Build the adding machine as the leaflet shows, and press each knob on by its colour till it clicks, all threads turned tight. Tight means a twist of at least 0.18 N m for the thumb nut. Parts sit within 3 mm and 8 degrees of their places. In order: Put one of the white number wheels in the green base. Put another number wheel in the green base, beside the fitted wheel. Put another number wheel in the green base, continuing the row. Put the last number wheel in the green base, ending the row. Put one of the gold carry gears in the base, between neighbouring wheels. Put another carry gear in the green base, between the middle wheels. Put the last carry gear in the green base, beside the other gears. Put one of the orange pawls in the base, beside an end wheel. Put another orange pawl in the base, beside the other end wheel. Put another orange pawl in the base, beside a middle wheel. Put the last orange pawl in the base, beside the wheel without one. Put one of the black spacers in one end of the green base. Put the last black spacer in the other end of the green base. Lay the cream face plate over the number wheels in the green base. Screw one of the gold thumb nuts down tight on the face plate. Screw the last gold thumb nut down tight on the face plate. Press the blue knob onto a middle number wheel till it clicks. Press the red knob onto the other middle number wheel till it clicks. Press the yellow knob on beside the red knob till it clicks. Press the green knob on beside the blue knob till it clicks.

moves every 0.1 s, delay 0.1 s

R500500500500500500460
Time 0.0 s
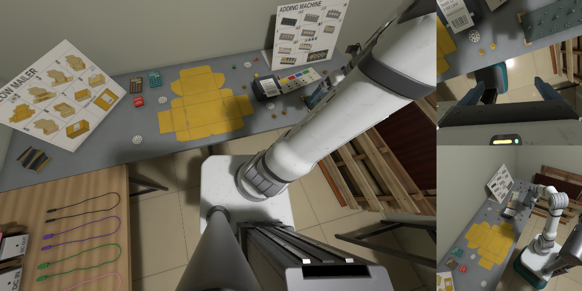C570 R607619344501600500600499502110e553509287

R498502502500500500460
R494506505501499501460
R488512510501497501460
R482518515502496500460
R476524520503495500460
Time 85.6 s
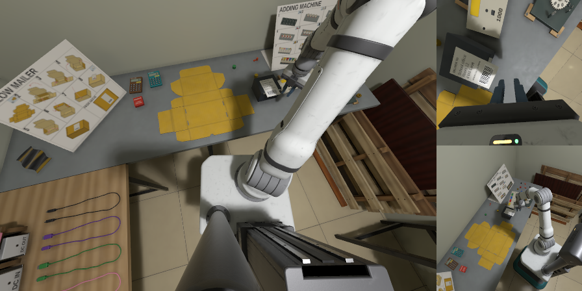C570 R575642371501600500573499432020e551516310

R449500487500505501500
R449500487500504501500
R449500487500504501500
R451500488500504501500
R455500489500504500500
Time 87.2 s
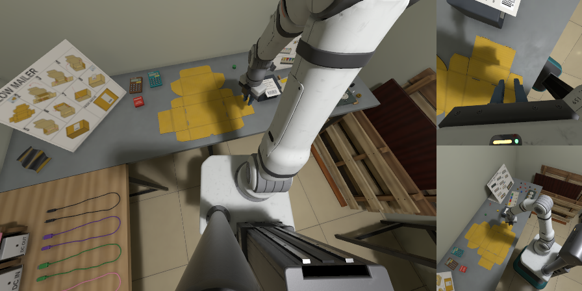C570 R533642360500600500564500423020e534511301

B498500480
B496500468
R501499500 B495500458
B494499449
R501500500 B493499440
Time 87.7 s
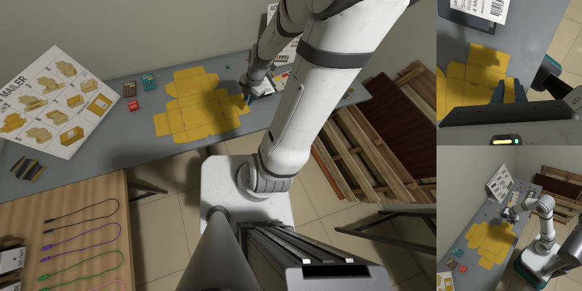C570 R533642361500600501564500423020e534511301

B493499430
B492498419
B491499411
R500500499 B490498401
R501500500500501500500 B490497393
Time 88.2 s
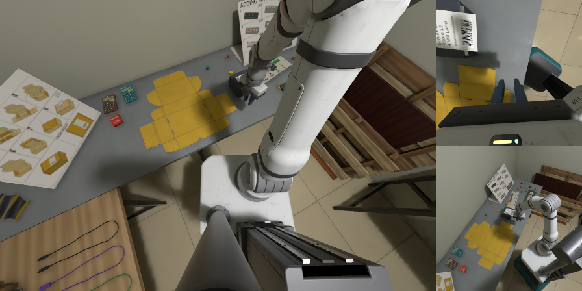C570 R533642360500600501564501423020e534511301

B489497385
B489497376
B489495372
R502501501 B488495368
B487496365
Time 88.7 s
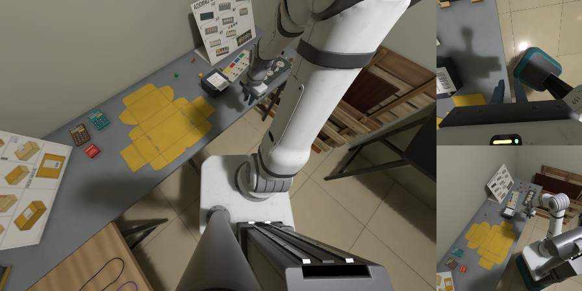C570 R533642360500600500563500422020e532511301

B489492366
B490492367
B486496369
B489492376
B492487389
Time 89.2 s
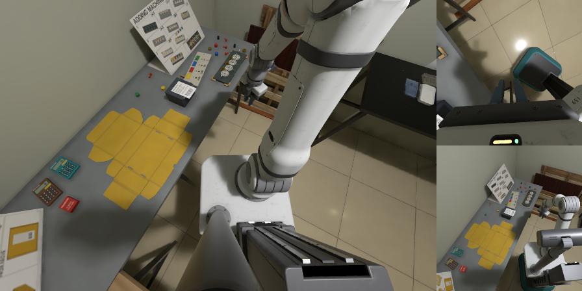C570 R534641361500600501563501422020e534511303

B488494399
B489492401
R500499500 B490487411
B488489413
B488489413
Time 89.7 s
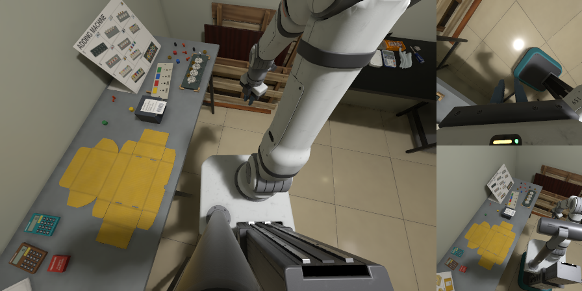C570 R533643360499600500563500422020e532511300

B490485423
B490485425
B491486430
B493483441
R501501502 B495483452
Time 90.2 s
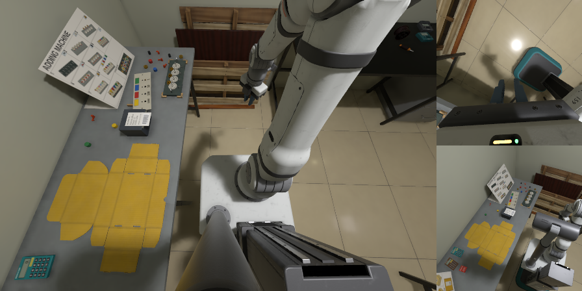C570 R534642361500600501563501422020e534511301

B496483461
B497482473
R500500500500499500500 B500482482
B507482486
B516482495
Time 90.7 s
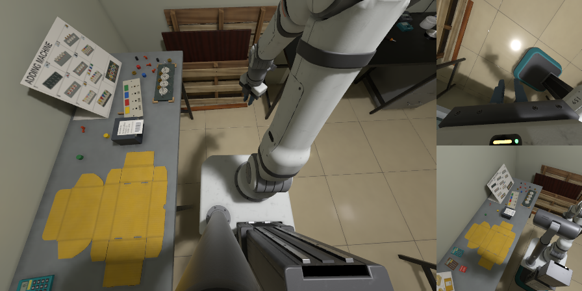C570 R533642361500600501564501423020e534511301

B523483507
B530484517
R499500500 B536485519
B541485521
B545486522
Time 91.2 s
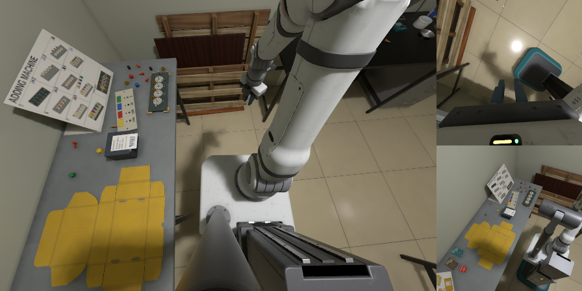C570 R533642361500600501564501423020e534511299

B549487523
B551488524
B552489525
B552490526
B550491527
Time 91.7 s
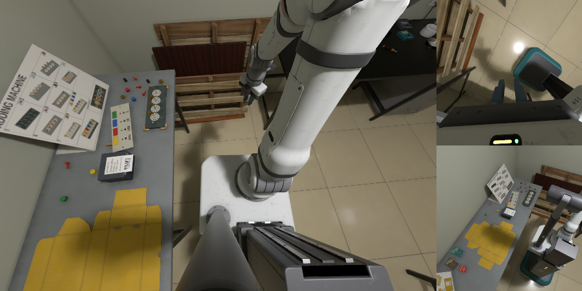C570 R533642361500600501564501423020e534511298

B548492528
B545492528
B540493529
R499500499 B534494530
B528494530
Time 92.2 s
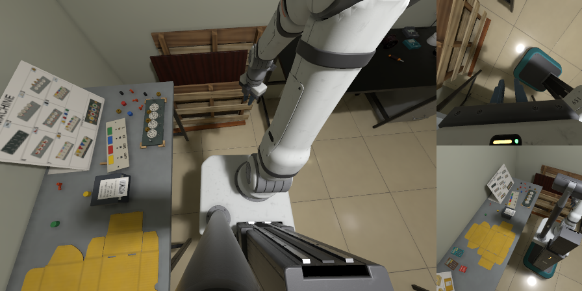C570 R533642360500600500564500423020e534511299

B521495530
B514495529
hold
B502496521
B502497521
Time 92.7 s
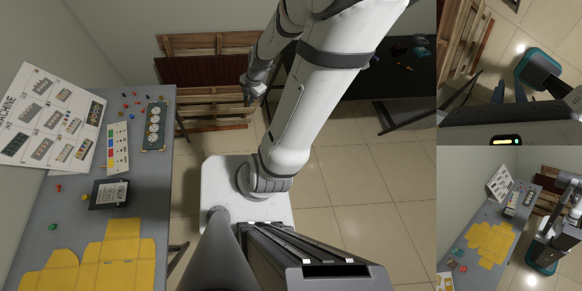C570 R533642360500600500564500423020e534511300

B504497526
R500500501 B505497534
B506498544
B507498553
R499500500 B509499563
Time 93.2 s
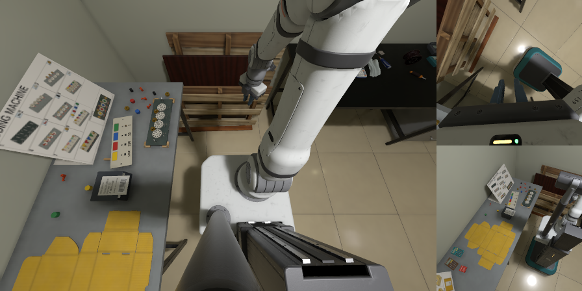C570 R533642361500600501564501423020e534511300

B511499574
B513500585
B514501595
R499501500 B514502603
B515504608
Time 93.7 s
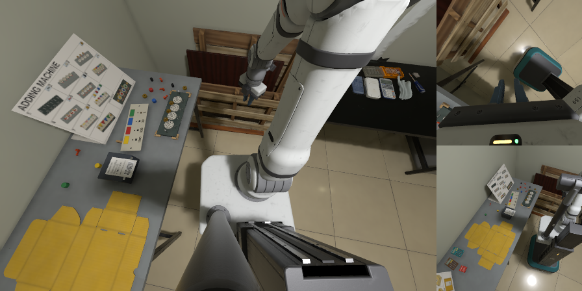C570 R533642360500600500564500423020e535511300

B519507610
R498501503 B518506613
B516505614
R502498497500500500500 B517510608
B517512601
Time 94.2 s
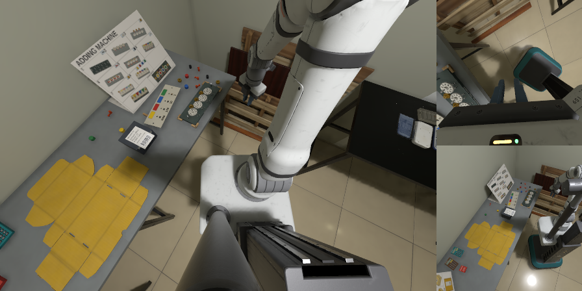C570 R532642361500600501564501423020e533511301

B513508598
B515513596
B517518583
B516515581
B517516580
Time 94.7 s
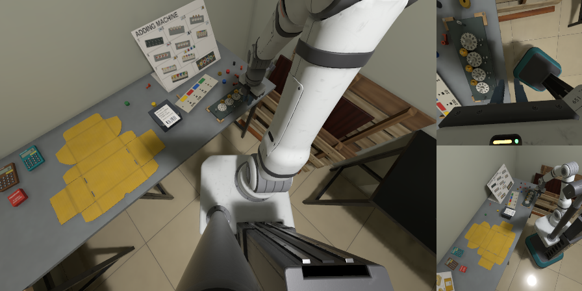C570 R533643360501600499564499423020e537511298

B519521570
B516518568
B513517564
B514522555
B510521553
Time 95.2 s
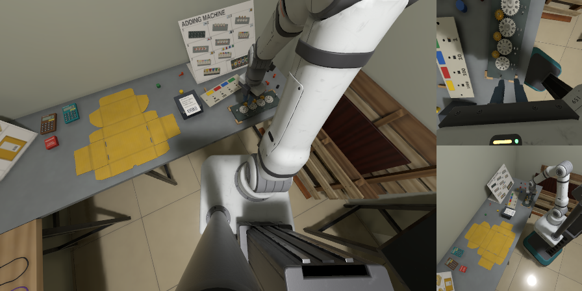C570 R532642361500600501564501423020e534511301

B506519551
B507523541
B506525533
R500501502 B503523527
B501524520
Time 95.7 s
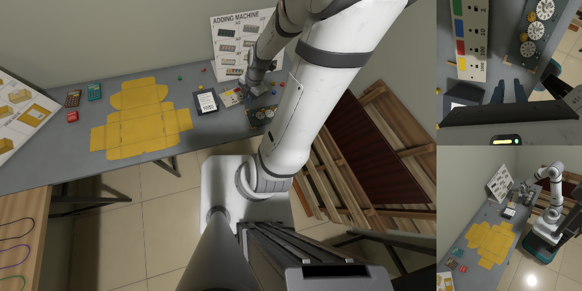C570 R532642360500600500564500423020e533511301

B500526515
B498526512
hold
hold
hold
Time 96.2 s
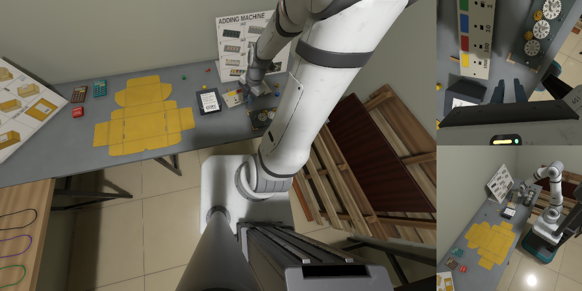C570 R532642361500600500564500423020e534511301

hold
hold
hold
hold
R494500502500501500508 B500500500
R485500504
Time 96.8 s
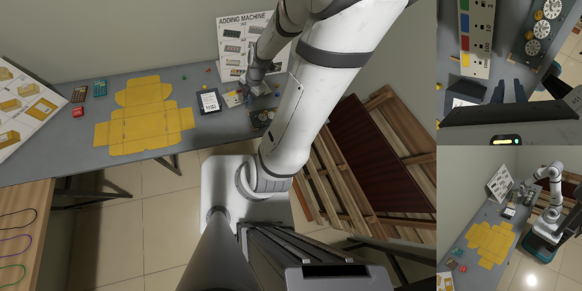C570 R532642361500600500564500423020e534511301

R473502509500502500500
R462501509500504500500
R453502512500505500500
R449503516500505500500
R448502517500505500500
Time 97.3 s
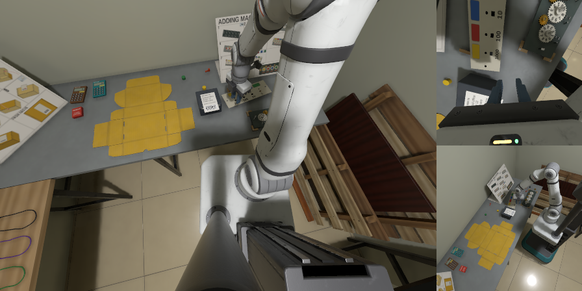C570 R513643366501600500559500419028e525514307

R449502518500505500500
R451503522501506500500
R453503527501507499500
R457503533502507498500
R463503539502507498500
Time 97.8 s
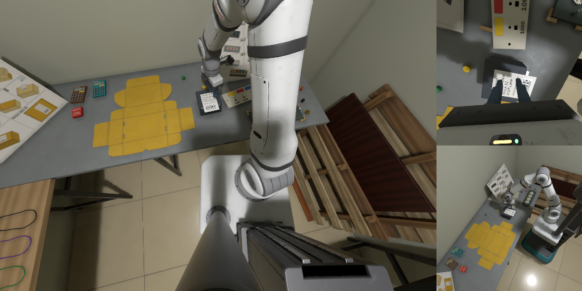C570 R488644376502600500550499413028e514520315

R472503545502507497500
R480503549503507496500
R490503553503506494500
R499502555503506494500
R507502555503506494500
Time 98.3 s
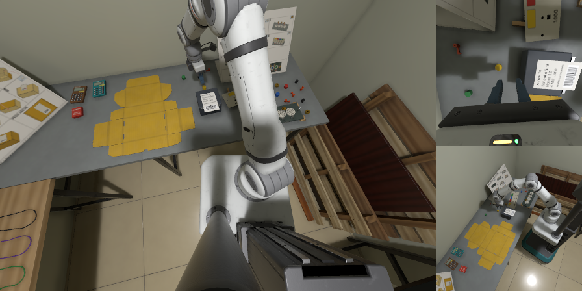C570 R475646404512599504537499407028e502538334

R511503554503505493500
R513504554503505493500
R513506553503505493500
R512512549503505494500
R510519543503504494500
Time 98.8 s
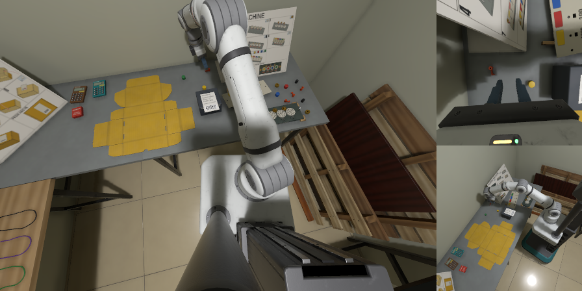C570 R480648430523597506528499404028e500555347

R508524530502503496500
R504526517501501498500
R502520507501500499500
R501513502
R500506500
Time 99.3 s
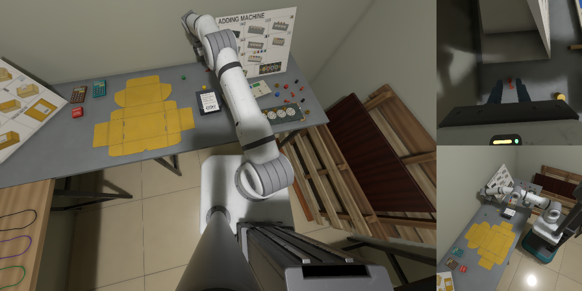C570 R483660444529595507523500403028e499578357

hold
hold
hold
hold
R500504500500500500493
R501509500
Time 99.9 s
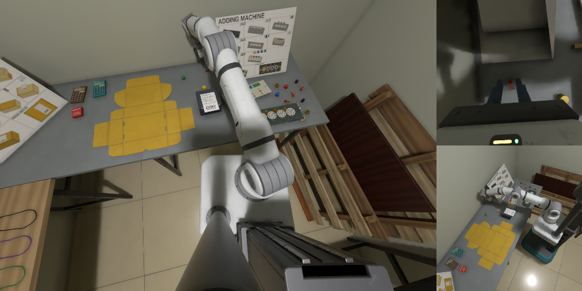C570 R483662444529595507524500403028e499578357

R501514500
R501516500
R500514499
R500509500
R500503500
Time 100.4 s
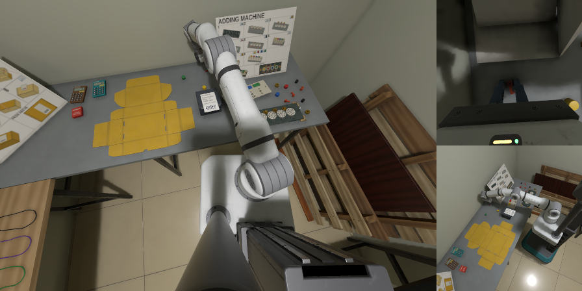C570 R483669444529595507524500403021e498582358

hold
R500500500500500500479
hold
hold
hold
hold
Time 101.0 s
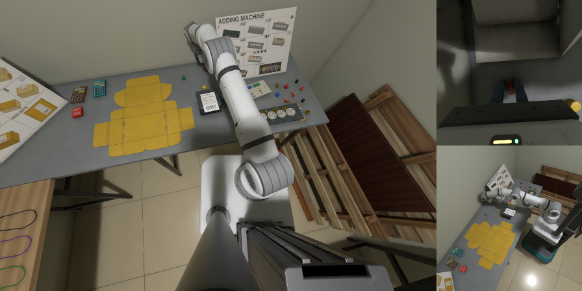C570 R483669444529595507524500403021e498582358

hold
hold
hold
hold
hold
R500493500
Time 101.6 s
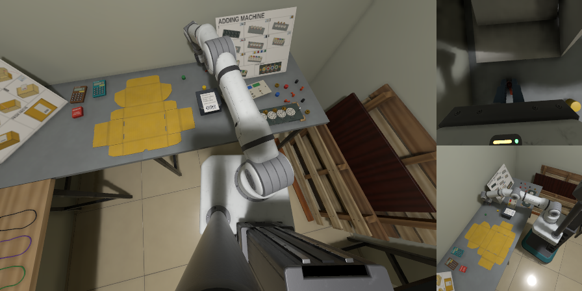C570 R483669444529595507524500403011e498582358

R500485499
R500472498
R500462496500498500500
R501457488500493500500
R501457478500487500500
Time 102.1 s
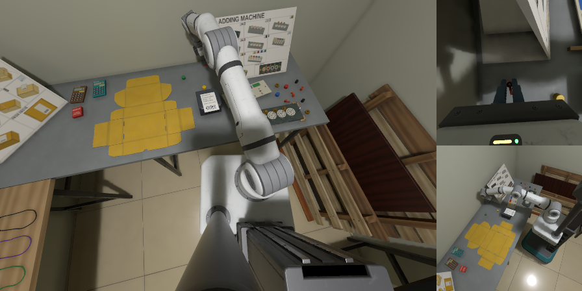C570 R483656443529595508526500403011e499575356

R501464466500481499500
R501475457500475499500
R501487451499472500500
R502494448499471500500
R501499448499470500500
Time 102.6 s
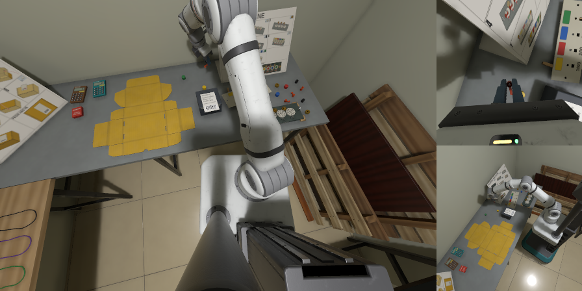C570 R484642422524595520564501423011e503542339

R501500448499470500500
R503501448499470500500
R505501448499469500500
R509500449499467500500
R514500451499466500500
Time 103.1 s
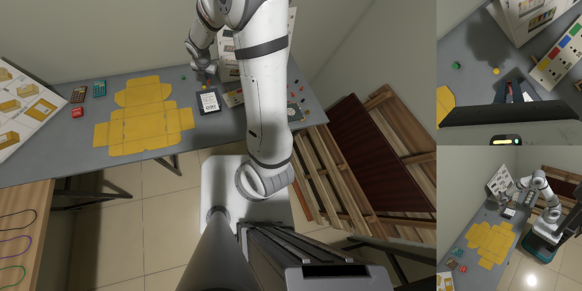C570 R485642394509595530596500472011e510523318

R518500456499467500500
R520500461499469500500
R521501468499473500500
R521501475499476500500
R520500479499478500500
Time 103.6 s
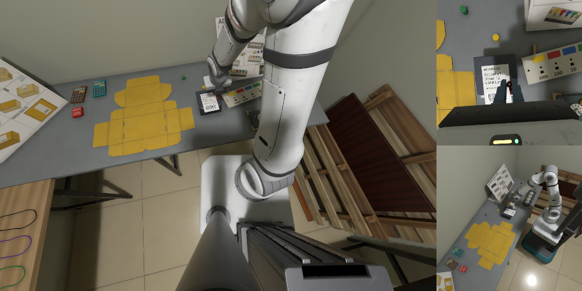C570 R495642373491595530596500529011e521513303

R521500480499479500500
R523500481500479500500
R525500483500479500500
R526499484500478500500
R532500484500475500500
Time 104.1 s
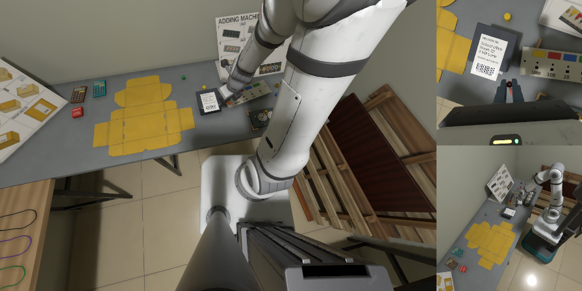C570 R510642362480595523575500566011e530510295

R540500484500472500500
R546500483500470500500
R549500483500470500500
R550502483500470499500
R550504483500469499500
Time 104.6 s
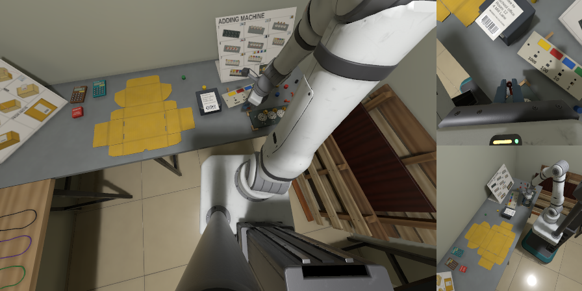C570 R532642354471595511535500594011e539509294

R547509484500471499500
R543515486500474499500
R533521490500480499500
R521524494500487499500
R510521497500493499500
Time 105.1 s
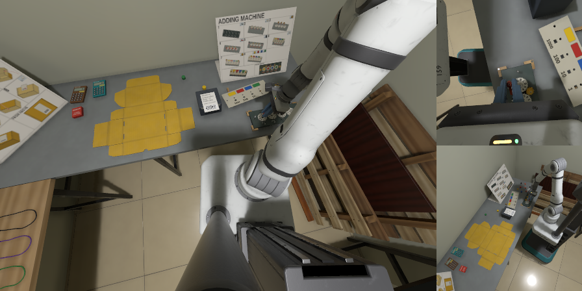C570 R554649346469595498491499600011e550513302

R504514499
R501507500
hold
hold
hold
hold
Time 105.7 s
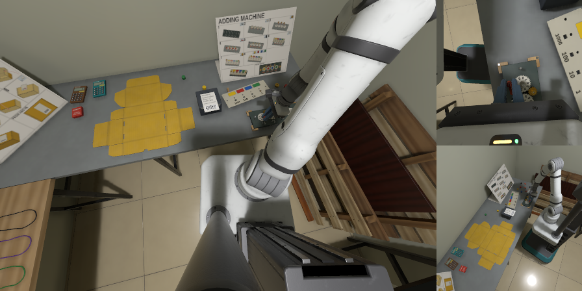C570 R556655346470595496487500599011e554516308

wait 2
R501503499500501500500
R502507498499502500500
R501512499
R500514500
R500512500
R501509500
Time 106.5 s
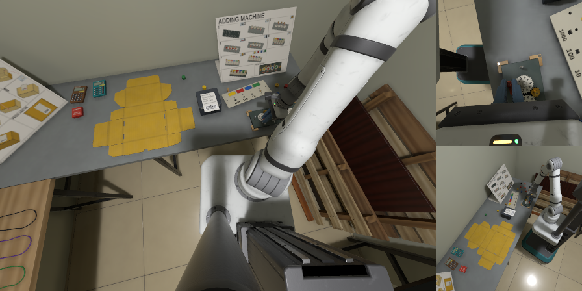C570 R556660345470595496489501599011e557519313

R500506499
R500504500
R500504500
R500504500
hold
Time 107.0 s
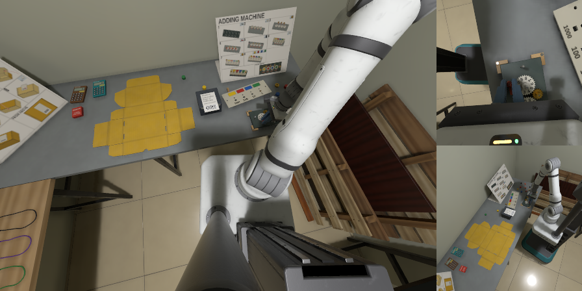C570 R556663345470595496489501599011e558521315

hold
hold
R500502500
R500505500
R500506500
